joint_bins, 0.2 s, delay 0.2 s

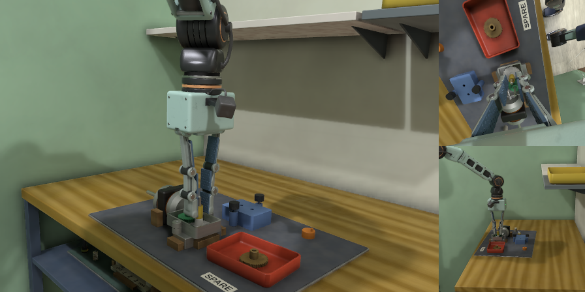R joints 1 29 25 100 -15 54 -59, 499 150 74, 0 0 -100, -100 2 0, 20. Torso joints 302. Base. Camera 95 -313 288, 68 71 -19, 72 -69 3

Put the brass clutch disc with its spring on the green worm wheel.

129 125 129 126 130 133 127 37 128 128 128 128
